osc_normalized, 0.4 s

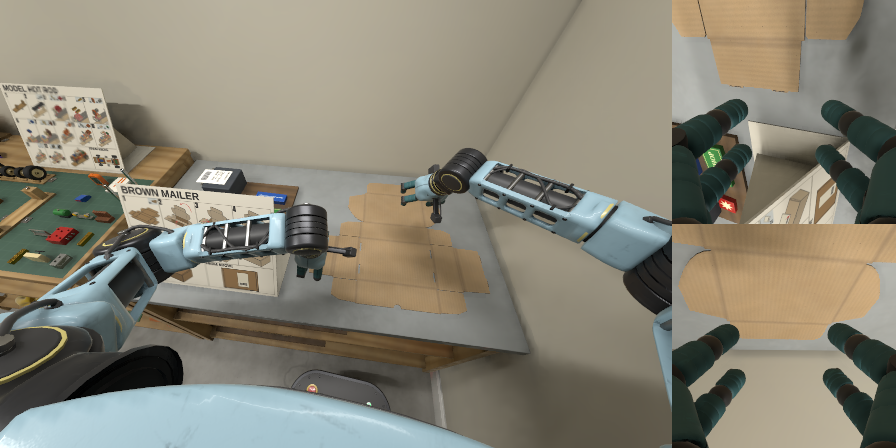R 639 -126 960, 50 16 -85, -21 98 6, 59, tips 19 -38 131, 19 38 131, -19 38 131, -19 -37 131. L 394 123 942, 32 10 -94, -95 -3 -32, 49, tips 19 33 131, 19 -32 131, -19 -32 131, -19 32 131. Base. Camera 128 15 1433, 61 12 -79, 20 -98 0

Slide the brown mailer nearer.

[0.168, -0.137, -0.086, 0.010, -0.098, 0.041, -0.08, 0.000, 0.000, 0.000, 0.000, 0.000, 0.000, 0.000, 0.000, 0.000, 0.000, 0.000, 0.000, 0.370, -0.162, -0.012, 0.409, -0.157, -0.967, 0.11, 0.000, 0.000, 0.000, 0.000, 0.000, 0.000, 0.000, 0.000, 0.000, 0.000, 0.000, 0.000, 0.000, 0.000, 0.000]
